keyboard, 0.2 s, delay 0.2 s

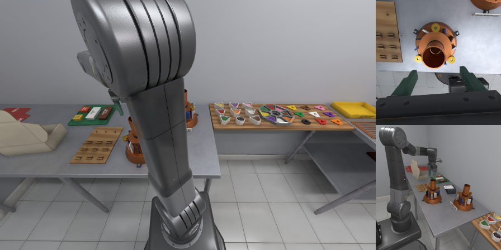R -242 363 484, 0 100 0, 99 0 12, 86. Base. Head -6 42. Camera 646, 0 67 74, 100 0 0

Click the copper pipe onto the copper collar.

> d19 s30
